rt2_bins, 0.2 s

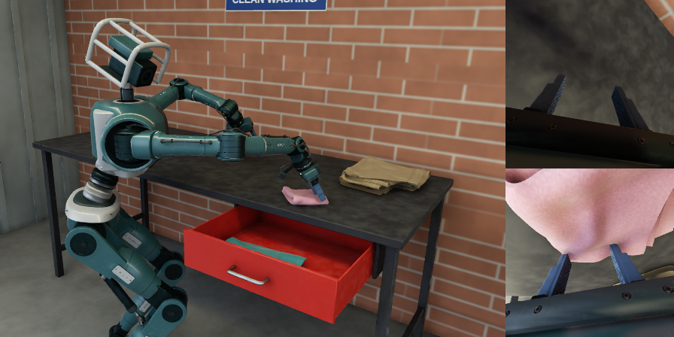R 692 -150 829, 50 1 -87, -2 100 0, 58. L 512 344 911, 47 40 -79, 86 -42 30, 70. Base. Camera 172 -1599 1377, 18 94 -29, 98 -18 3

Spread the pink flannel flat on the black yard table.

0 128 130 128 128 128 128 113 128 128 128 128 128 128 94 128 128 128
